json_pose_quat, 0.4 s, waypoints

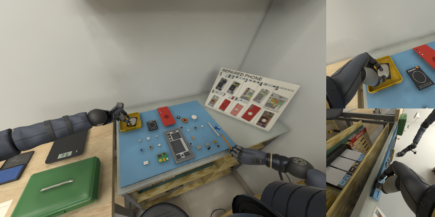R 308 -450 899, 83 -5 -56, 5 100 -1, 0, tips 15 36 125, 16 56 126, 6 44 70, -10 40 62, -21 39 56. L 608 76 958, 3 -47 -88, -100 -7 0, 6, tips 15 -32 125, 16 -62 126, 7 -44 74, -10 -40 66, -21 -39 59. Base. Camera 130 -20 1459, 71 -18 -68, -24 -97 0
{"right": {"position": [0.308, -0.450, 0.899], "rotation": [0.468, 0.020, 0.883, -0.018], "gripper": 0.000, "thumb": [0.015, 0.036, 0.125], "index": [0.016, 0.056, 0.126], "middle": [0.006, 0.044, 0.070], "ring": [-0.010, 0.040, 0.062], "little": [-0.021, 0.039, 0.056]}, "left": {"position": [0.608, 0.076, 0.958], "rotation": [0.165, 0.710, -0.661, 0.177], "gripper": 0.006, "thumb": [0.015, -0.032, 0.125], "index": [0.016, -0.062, 0.126], "middle": [0.007, -0.044, 0.074], "ring": [-0.010, -0.040, 0.066], "little": [-0.021, -0.039, 0.059]}, "base": [0.000, 0.000, 0.000]}

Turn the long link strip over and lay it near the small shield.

{"right": {"position": [0.309, -0.450, 0.916], "thumb": [0.016, 0.046, 0.122], "index": [0.017, 0.045, 0.123], "middle": [0.007, 0.044, 0.066], "ring": [-0.010, 0.040, 0.059], "little": [-0.021, 0.041, 0.053]}, "left": {"gripper": 0.005, "index": [0.016, -0.061, 0.125], "middle": [0.007, -0.044, 0.075]}}
